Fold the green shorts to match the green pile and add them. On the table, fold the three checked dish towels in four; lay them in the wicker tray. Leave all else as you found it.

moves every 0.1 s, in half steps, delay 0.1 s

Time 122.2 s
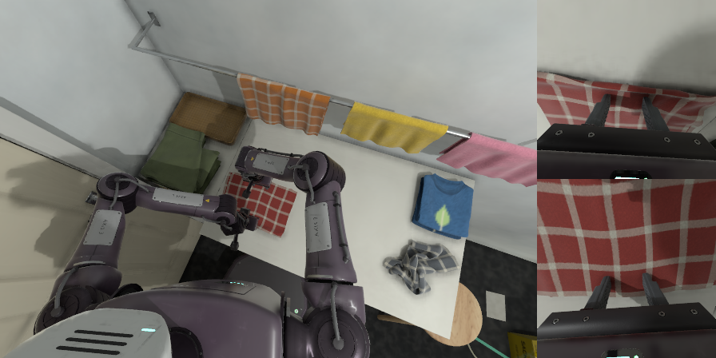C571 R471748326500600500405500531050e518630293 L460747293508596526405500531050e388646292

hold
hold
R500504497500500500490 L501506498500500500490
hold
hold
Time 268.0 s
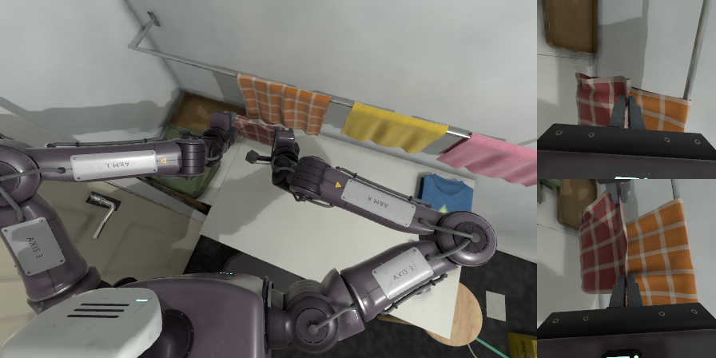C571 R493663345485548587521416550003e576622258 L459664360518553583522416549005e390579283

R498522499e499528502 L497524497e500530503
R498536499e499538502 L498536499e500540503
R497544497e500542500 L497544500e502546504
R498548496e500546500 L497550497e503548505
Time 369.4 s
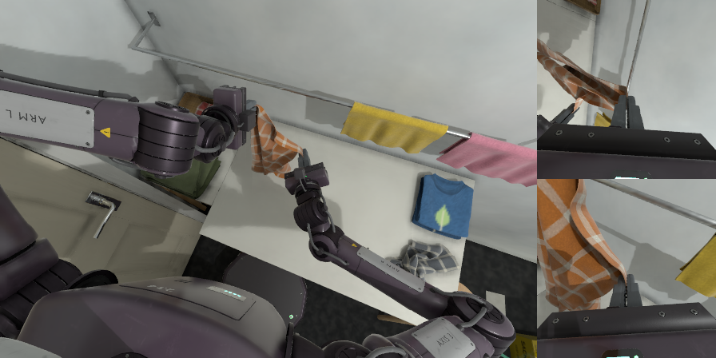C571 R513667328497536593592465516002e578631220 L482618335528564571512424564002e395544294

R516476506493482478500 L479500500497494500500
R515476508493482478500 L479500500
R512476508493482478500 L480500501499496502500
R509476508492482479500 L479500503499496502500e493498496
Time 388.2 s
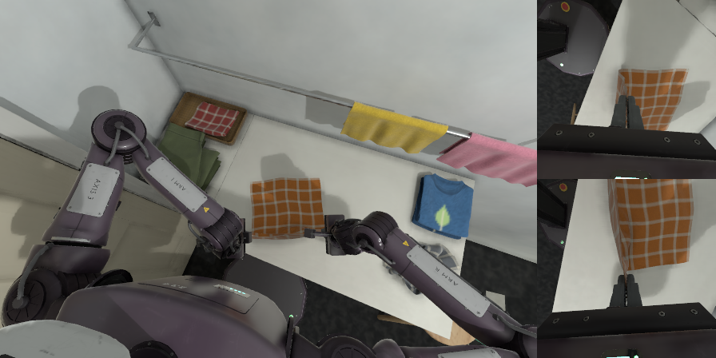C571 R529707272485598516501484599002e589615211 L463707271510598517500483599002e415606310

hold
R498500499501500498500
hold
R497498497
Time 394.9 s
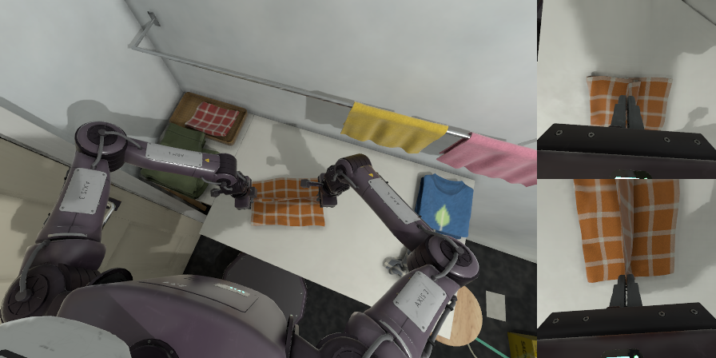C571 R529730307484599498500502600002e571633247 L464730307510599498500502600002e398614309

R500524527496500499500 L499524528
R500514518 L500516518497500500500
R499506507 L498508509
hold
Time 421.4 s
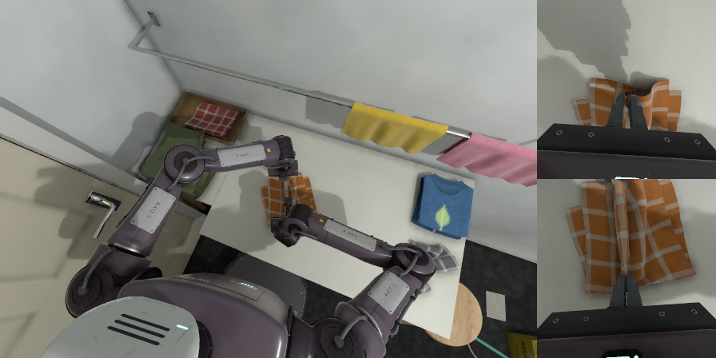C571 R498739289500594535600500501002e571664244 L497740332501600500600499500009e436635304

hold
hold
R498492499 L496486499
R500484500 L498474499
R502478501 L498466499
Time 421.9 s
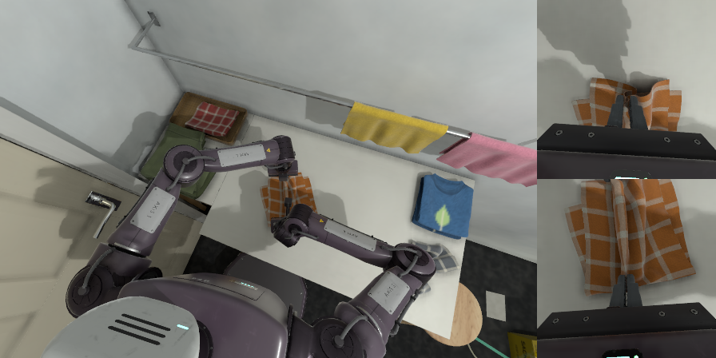C571 R498738289499594535600500500002e571664244 L496739332500600500600500500009e436634305

R503476500 L500462497
R504476498501502498500 L501462498
R503478500 L504464498
R503480500500500500500e503484508 L504468498
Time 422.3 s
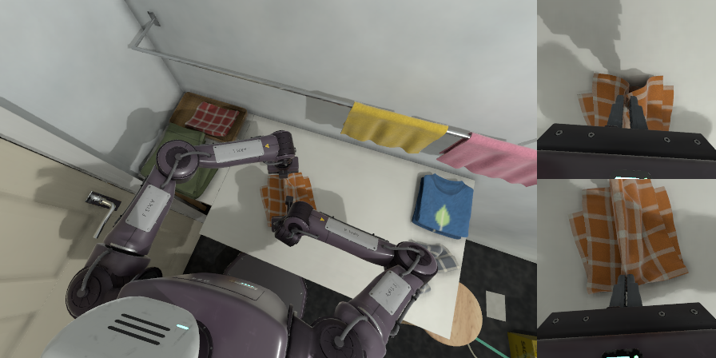C571 R499733289500593536600500500002e571662245 L497731332501600500600499500009e434630306

R504482498e508478509 L506472500
R506486500e506478508 L513476498
R506486500e508480507 L517476496
R507488498e509480505 L524478494
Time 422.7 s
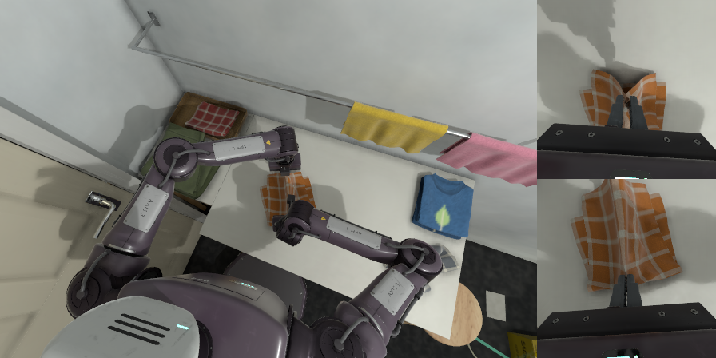C571 R501730290500593536600500500002e572658247 L499725332501600500600499500010e436627305

R508490497e509480502 L528482495
R504492498e507482504 L525488493
R501494498e505484504 L518492495
hold
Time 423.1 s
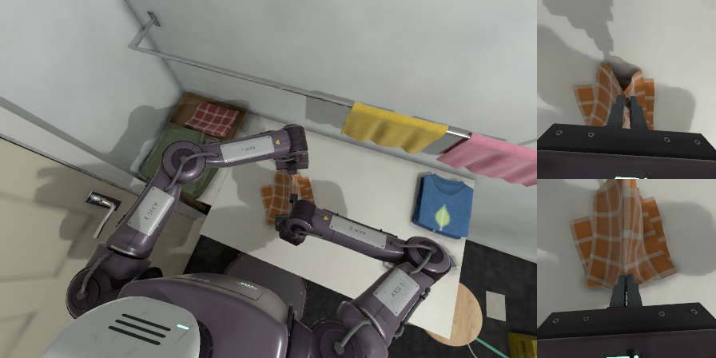C571 R503728290500593536600500500002e574654247 L505722331500600500600500500010e441626302

R498498499
L497498497500500500500
L497498497
hold
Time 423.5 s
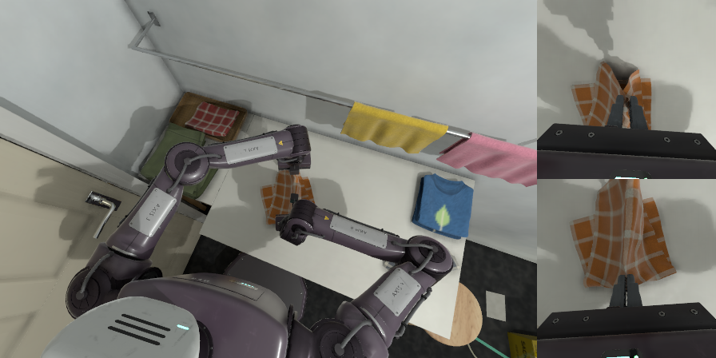C571 R503728290500593536600500500002e574653248 L507721331500600500600500500010e443626302

L497496497
R498496499 L498488496
R500494497 L500480494
R503494497 L504478493
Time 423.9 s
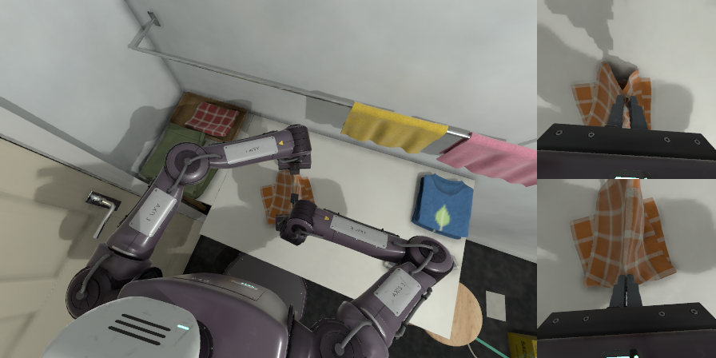C571 R503728290500593536600500500002e574653247 L507720331500600500600500500010e443625302

R503494497 L511478491
R503496497 L516486490
R505498497 L519494490
R505498497 L522498493
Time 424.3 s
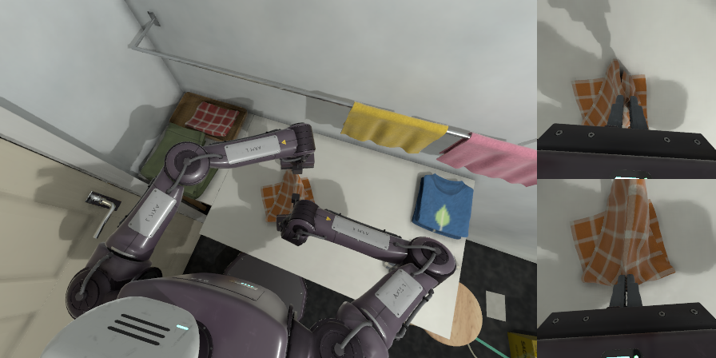C571 R504727289500593536600500500002e575652247 L510716330500600500600500500010e445623300

R504498495 L525498493
R503500497 L521496494
R503500497 L512496495
R500498497 L503498497
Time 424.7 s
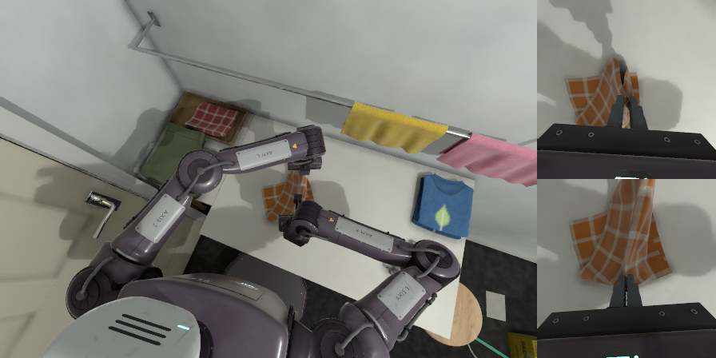C571 R506727289500593536600500500002e576652245 L515716329500600500600500500010e451625296

hold
hold
hold
hold
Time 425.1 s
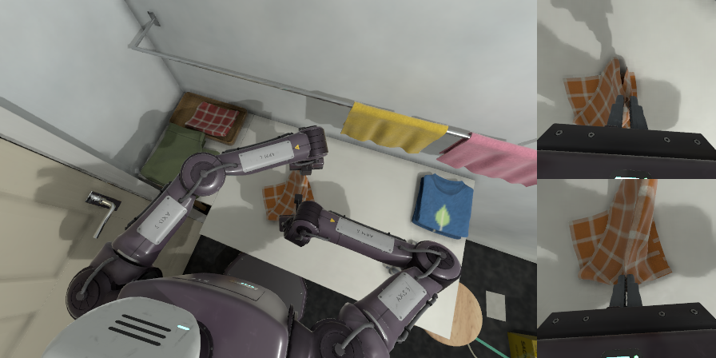C571 R506727289500593536600500500002e577652245 L516716329500600500600500500010e452625295

hold
hold
L500498497501500496500
R500498497 L507496495504502490500
R503498497 L511494494505502486500
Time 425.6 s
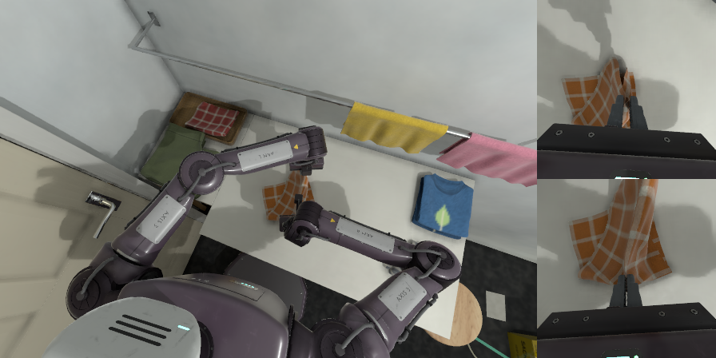C571 R506727289500593536600500500002e577652244 L517716328502600501600498500010e451625296

R503498497 L514492493507500482500
R503498497 L517492493507500480500
R504500498 L515492495506500481500
L511494494505500486500
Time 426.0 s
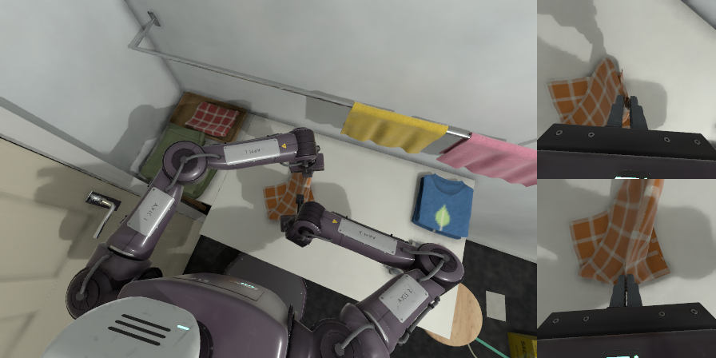C571 R507727289500593536600500500002e578651243 L521715327516599505599484499010e443624302

R501498498 L507494495504500490500
R500498497 L503496497502500494500
hold
L498498499
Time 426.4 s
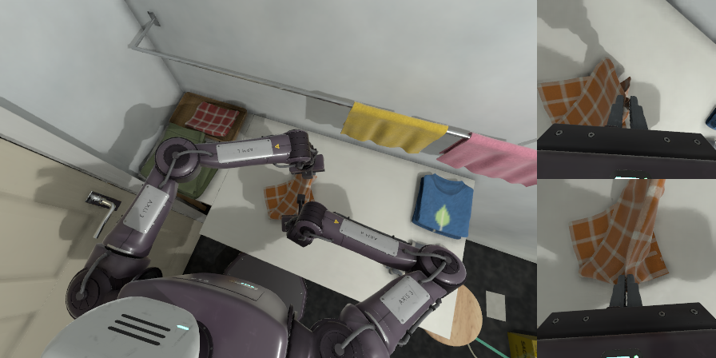C571 R508727289500593536600500500002e578651242 L523714327522597508598478498010e438624304

hold
hold
hold
hold
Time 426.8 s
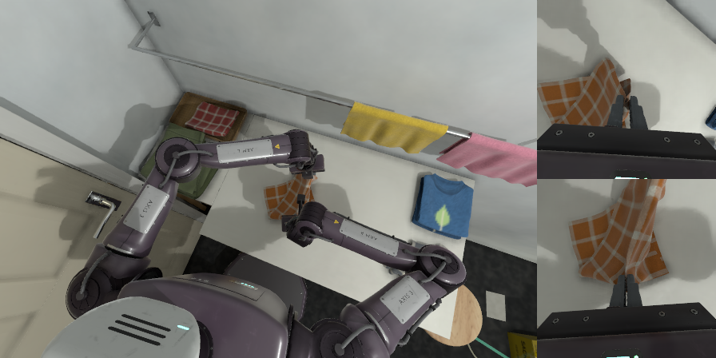C571 R508727289500593536600500500002e578651242 L523714327522597508598478498010e438624304

hold
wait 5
R496500499 L489502501499500502500
R494504498 L480508504
R491508498 L475514507499500504500
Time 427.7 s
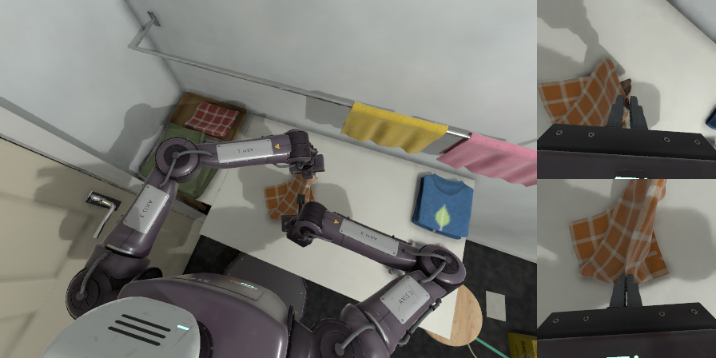C571 R508727289500593536600500500002e578651242 L522715327521597507598479498010e438624304

R490508499 L471518506498500506500
R490508499 L471520506498500506500
R490510499 L469522508499500507500
R490510499 L469522505499500507500
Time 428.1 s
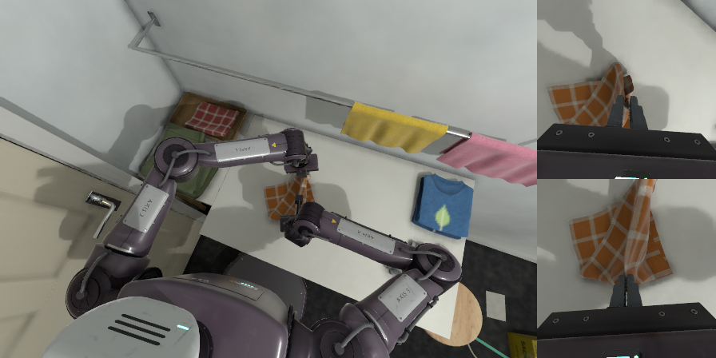C571 R506729289500593536600500500002e577653243 L517719329518598506598482499010e437626305

R490510499 L470522503499500504500
R490510499 L470522503499500504500
R490510499 L470524503498500506500
R490510499 L472524502498500506500
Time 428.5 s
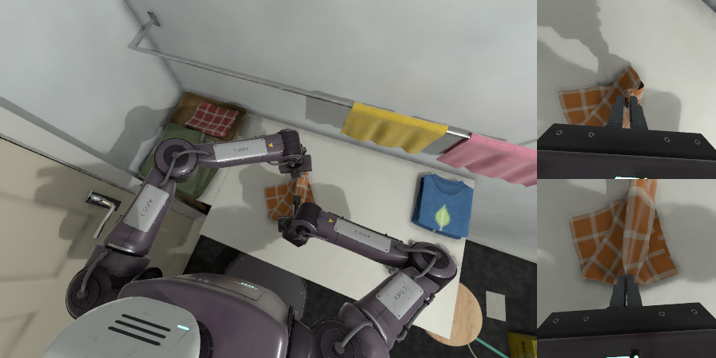C571 R505732289500593536600500500002e576654244 L511724331513599505599487499010e435628305

R491510498 L472524502498500506500
R491512498 L470522503498500506500
R490512499 L472522502499500504500
R489512501 L472524502499500504500
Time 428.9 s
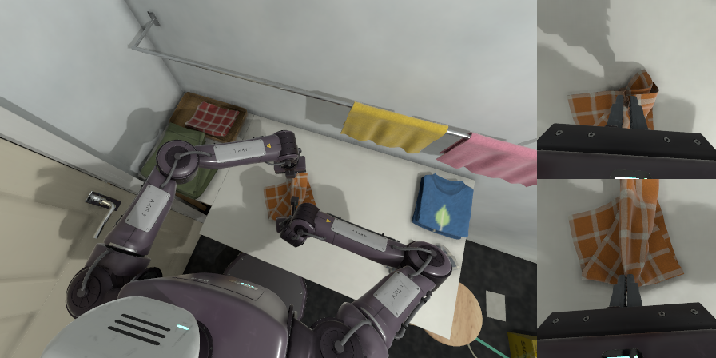C571 R503734289500593536600500500002e575656245 L505730332509600503600491499010e435631305

R489512501 L470522501498500506500
R490510499 L476516500499498504500
R494506498 L484512500500498503500
R497502497 L491506498
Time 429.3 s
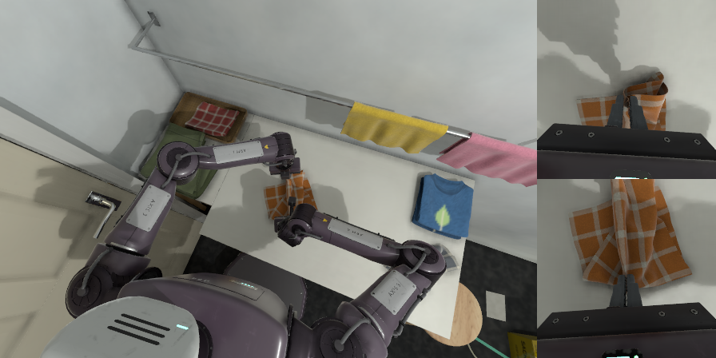C571 R501737289500593536600500500002e573658245 L500734332505600501600495499009e433633306

hold
hold
hold
hold
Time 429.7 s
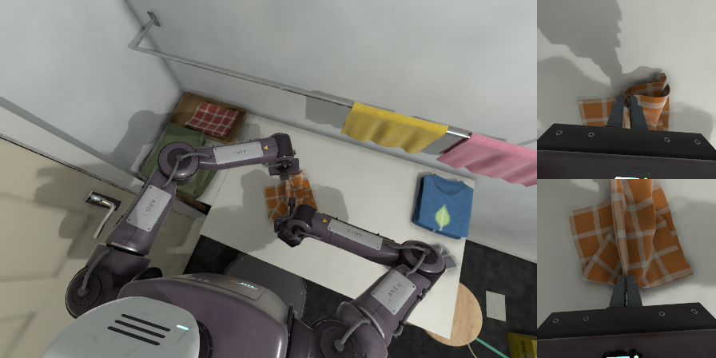C571 R501738289500593536600500500002e573658245 L499736332504600502600496500009e433633306

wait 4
R496498499500500500514 L497496497
R496498499500500500519 L497492497
R498498499 L498488499
R498498499500500500530 L500486497
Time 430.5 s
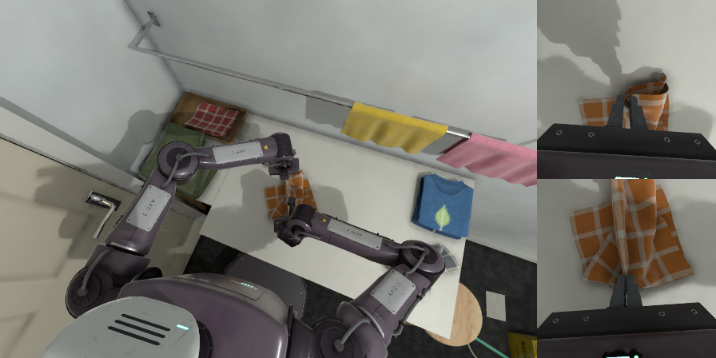C571 R501738289500593536600501500002e573658245 L499735332504600502600496500009e433633306

L501482496
R500496497500500500521 L500478497
R507486498498494499500e507484501 L498470496499500502500
R515472498500488497500e518472495 L500462494
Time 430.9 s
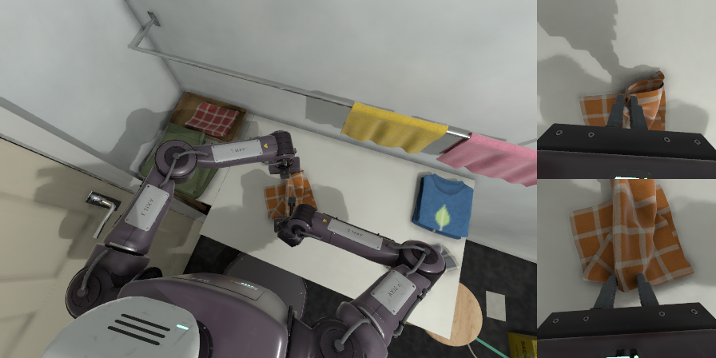C571 R501737289499593536600501500033e573658245 L499732332505600502600495500009e433631306

R534452495500486497500 L504450493499502504500
R551438494498486499500 L502440491e512462495
R558434497498486499500e543448450 L504444490499500504500
R559442499498486499500e539456446 L502458489499498504500e514478493
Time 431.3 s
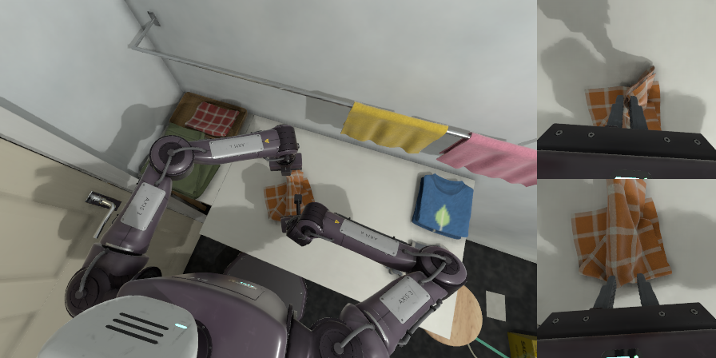C571 R509728289497594535600499510033e580649240 L500721331502600501600498499010e434624306

R558458500497482497500 L499476486497494503500
R556470506500476497500 L496486483497490500500
R559482506498474496500 L488498465498486499500
R564484508497474497500 L483500453500484497500
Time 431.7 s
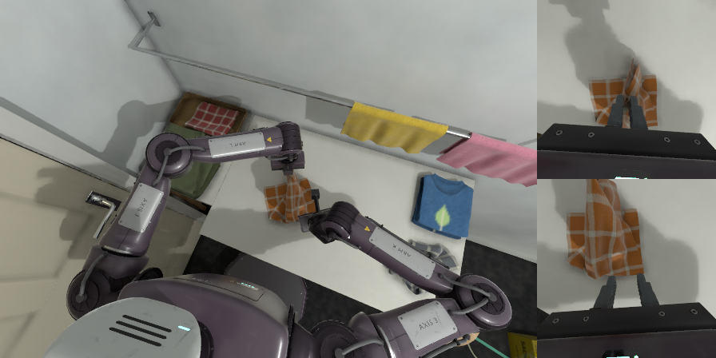C571 R522718289493594533597498524033e588640226 L501715328500600499600500504009e434621305

R565486511497474497500 L479500445498484499500e471490509
R562486514498472496500 L475498441498484499500e476484506
R555490519498472496500 L475498444498484499500
R547494522497472497500 L478498449498484499500
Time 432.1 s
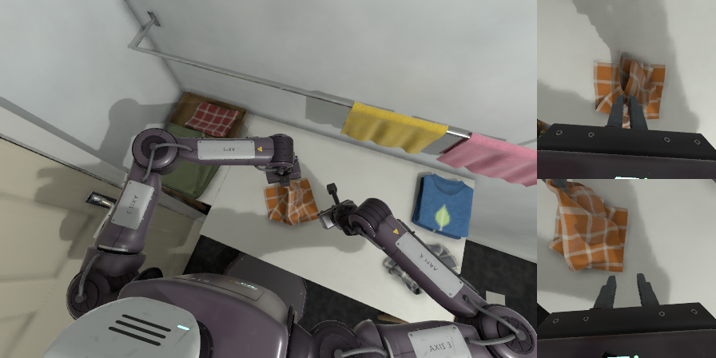C571 R537715292489595529590497544033e590635215 L497715317501600499599499516009e427619308

R534496527497472497500 L479504458497484500500
R521496531498472496500 L482506469498486499500
R515498532498470496500 L484516473498486499500
R512498532498468496500 L485526474498486499500
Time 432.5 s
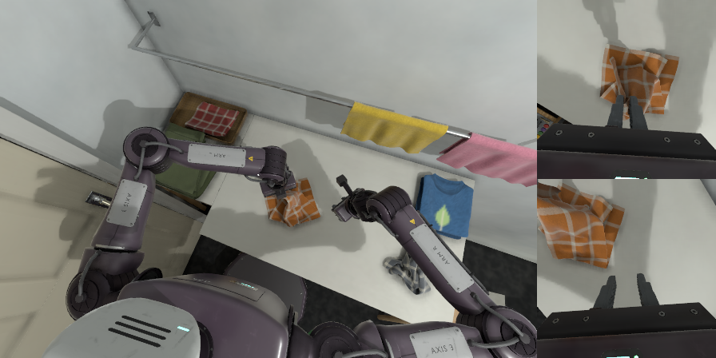C571 R545714298485596525578496563033e590634217 L493716308503600498596498528009e421621309

R508498533498470496500 L487538478500488500500
R504498535497470495500 L489546480500488500500
R497498537497468495500 L490550484498488499500
R491500537497472497500 L492550488498488499500
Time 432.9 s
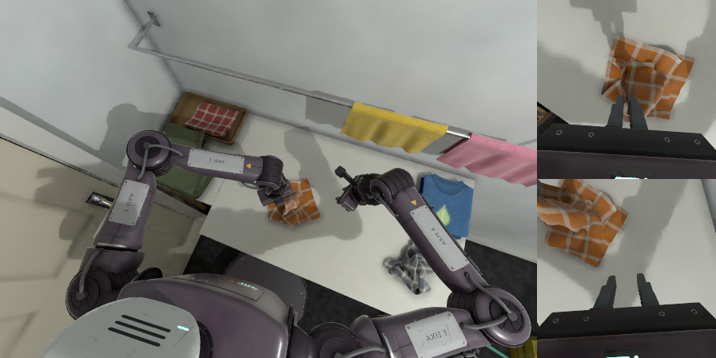C571 R547714306483597519560495580033e588635226 L490724303503600498593498538009e420626310

R492498522498484499500 L494532492
R496498505
L500496497501500498500
L500496497
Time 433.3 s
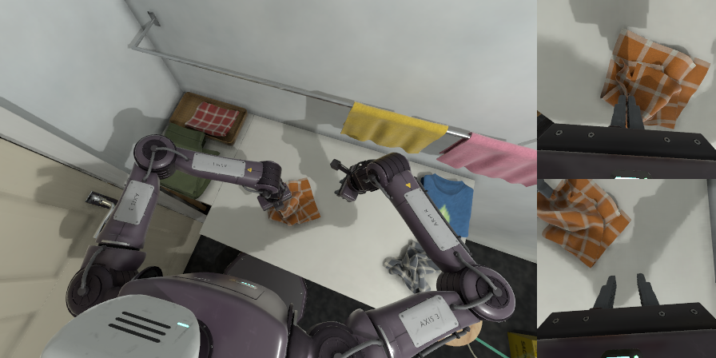C571 R546715311481597515549496587033e586636233 L489731302503600497590498543003e420631310

hold
hold
hold
R497500500 L497500500
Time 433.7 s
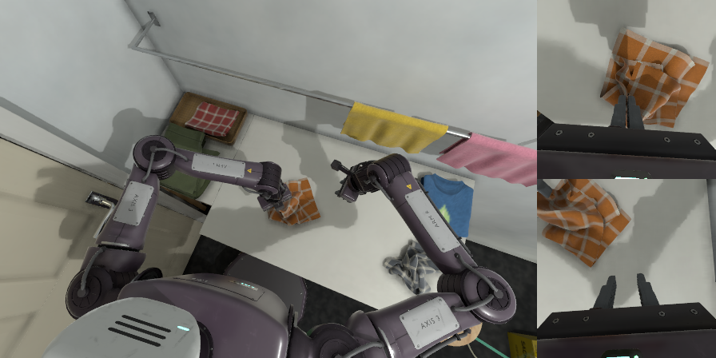C571 R547715311481597515549496587033e586636233 L490731301504600498590497543003e420631310

hold
L498498499
hold
hold
R491498511500488497500 L498500499500500500514
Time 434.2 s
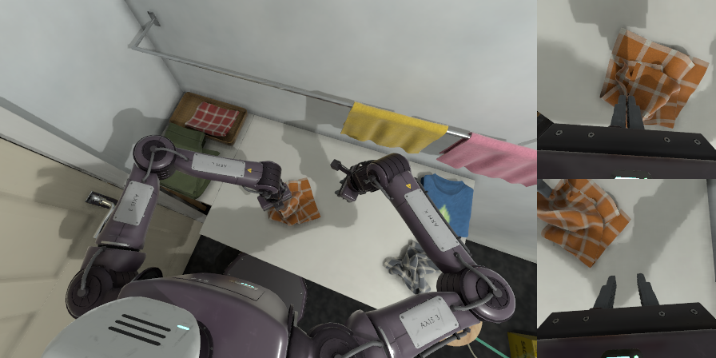C571 R547715311481597515549496587033e586636233 L490731302504600498590497543003e420631310

R484500521498476496500 L498502499500500500524
R480502525497472497500e479494551
R479502527497472497500e477486554 L496500499500498500525
R475502526498472496500e474484554 L496494499500492500500
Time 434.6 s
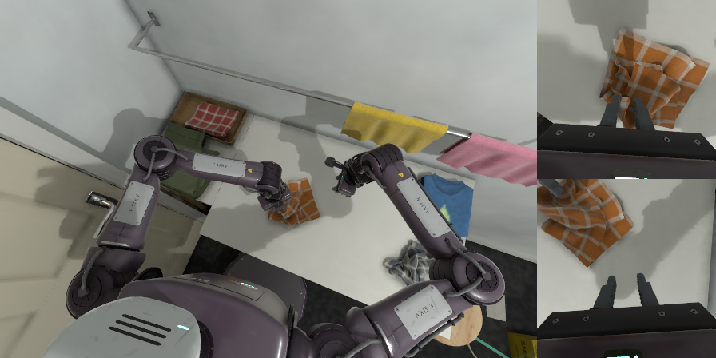C571 R544715315481598511536496593033e584636240 L490732302504600498590498542023e420632310

R472504526500474497500e472482553 L494486500500484497500
R469506526500474497500e468488555 L487466502500474497500
R465506528497472497500e461488554 L479448506498468499500
R465508525497472497500e460486555 L476448509497464497500e465476501
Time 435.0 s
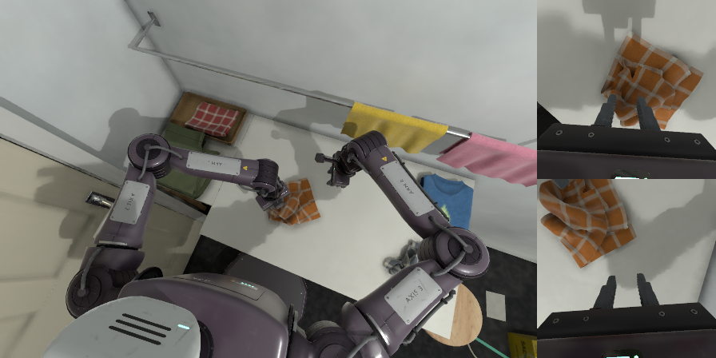C571 R538717322481598505513497599033e578632250 L488726303505600498583497556034e417631310

R467506522498474496500e459488550 L475460510497464497500
R470506516500482497500e467496538 L478476510497464497500
R472506510501490498500 L481492510497464497500
R476506509500494500500 L482500511497464497500
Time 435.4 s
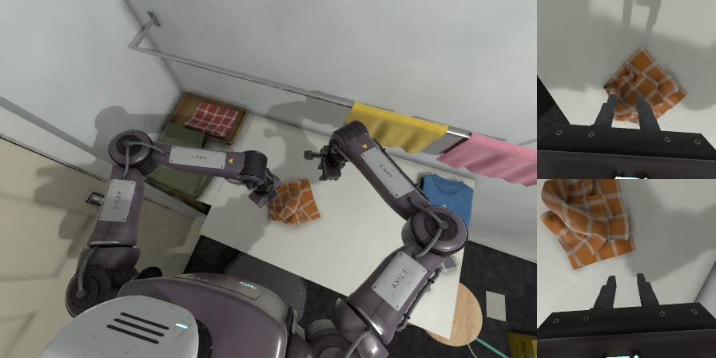C571 R531719327483599500496499600033e570629260 L483719305508600498564497577034e409627311

R475504510500494500500 L483500514498464499500
R474506509498494499500 L481502515498464499500
R475506507500494497500 L481500518498464496500
R478504507501494498500 L483500520498464496500
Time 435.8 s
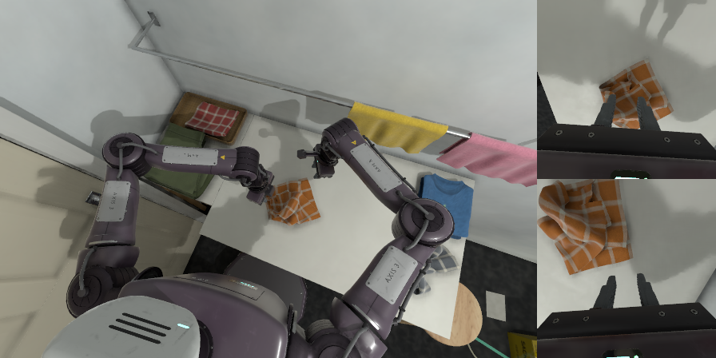C571 R526720330483599499491500600033e566630265 L480720309510599499540497592034e403629311

R479504506500494500500 L483502520497466497500
R480504504500494500500 L484504521498466499500
R483506501500494500500 L486504525500464497500
R484504500500494500500 L486506525498464496500
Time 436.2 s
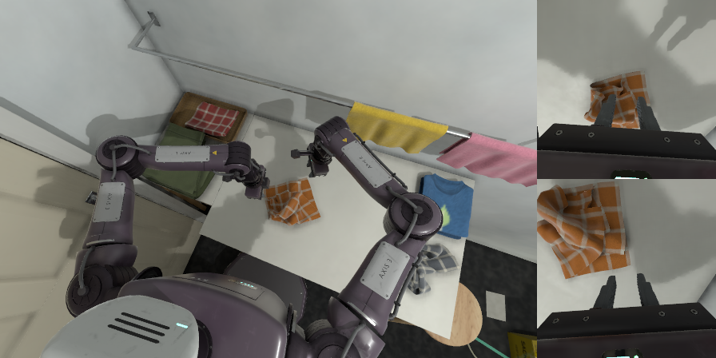C571 R522722331484599498486500599033e562631268 L477720314513599501514498599034e398631310

R484504497498494499500 L485508527497464497500
R486504495498492499500 L486510528498464499500e491508498
R488504492 L488510526498468499500e491506498
R495502493500498500500 L492506515498480499500e496504499
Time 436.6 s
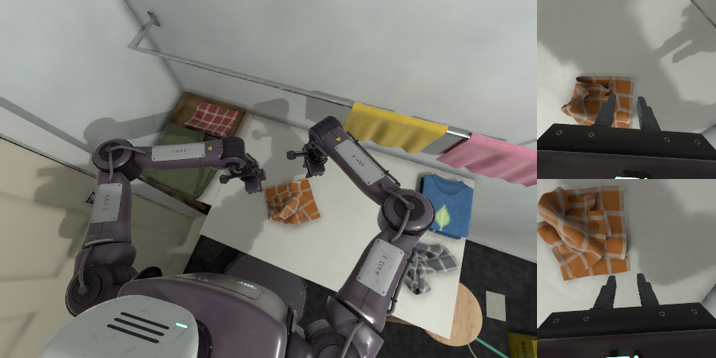C571 R519723331485599496481501598033e560631270 L474723321514599503486499599034e394634310

R498498496 L497500503
hold
hold
hold
hold
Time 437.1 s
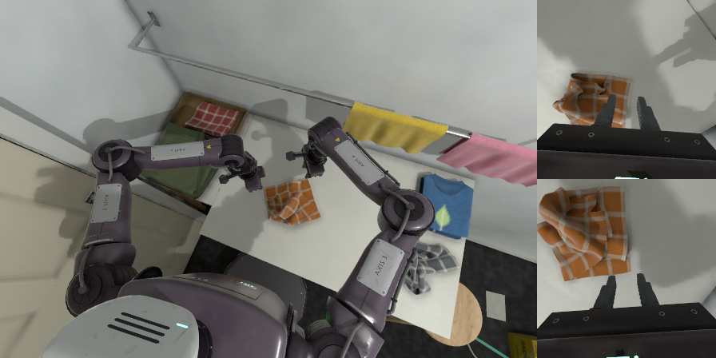C571 R518723331484599496481501598033e560632270 L473723322514599503480500598034e393634310

hold
R501498496 L501498496
hold
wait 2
R498526496501498496500 L508526499500502500500
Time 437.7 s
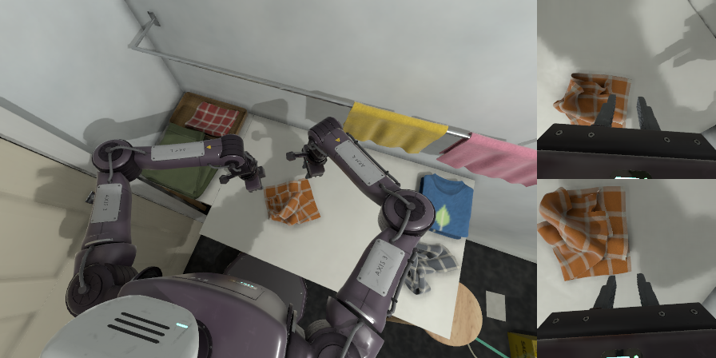C571 R518723331484599496481501598033e560632269 L473723322514599503480500598034e393634310

R498554496502498491500 L516552503500504500497
R500560497504500490500 L517560504500506503500
R500552500504500490497 L516552503500506503500
R500548497502498489500 L510546501502506501500
